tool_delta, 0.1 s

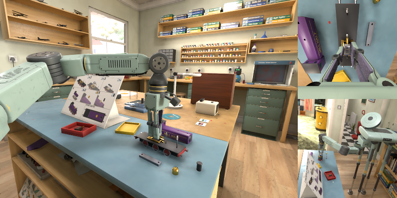R 33 229 514, 0 100 0, -63 0 -78, 19. Base. Camera 294, 0 20 98, 100 -2 0

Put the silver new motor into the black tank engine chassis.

R500500502500500500481
